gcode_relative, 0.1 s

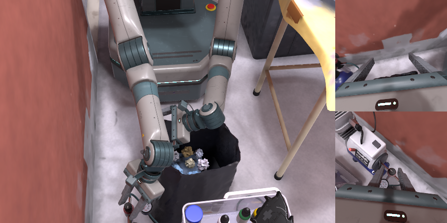R 851 -199 283, 28 -41 -87, -83 -55 0, 49. L 586 -131 281, -7 -86 -50, -100 9 0, 128. Camera 1235 -101 1419, -55 4 -84, 8 100 0

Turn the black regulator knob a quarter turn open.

T1 G91 G1 X-0.9 Y-0.2 Z1.3 A0.0 B0.0 C-0.1 S69.6
T2 G91 G1 X-0.4 Y-1.2 Z0.1 A0.0 B0.0 C-0.1 S128.0
